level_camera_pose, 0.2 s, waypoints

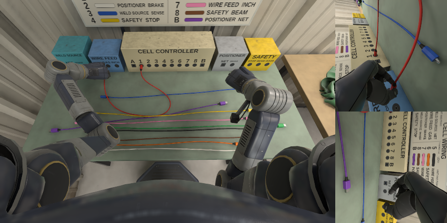R 293 464 362, 54 71 46, -65 0 76, 12, tips 15 28 124, 15 66 125, 7 44 74, -10 40 66, -22 39 60. L -332 562 505, -18 70 69, -98 -14 -12, 3, tips 15 -35 124, 16 -61 126, 7 -44 65, -10 -42 58, -21 -41 52. Base. Head 0 63. Camera 621, 0 89 45, 100 0 0
R573616341554571546435500576012t500500500i500500500m500500500r500500500l500500500 L417640376482570569402486488003t500500500i500500500m500500500r500500500l500500500 B500500500 E500500

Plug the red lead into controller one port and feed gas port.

Rt501500500 L418642380485570570402483497000t501494498i501506498m500500499
